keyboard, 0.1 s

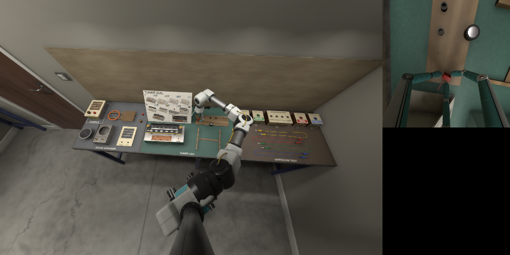R 67 1047 640, 0 100 0, -42 0 -91, 30, tips 0 -21 199, 18 11 200, -19 11 199. Base. Head -35 62. Camera 1079, 0 89 46, 100 0 0

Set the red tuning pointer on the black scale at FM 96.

> f1
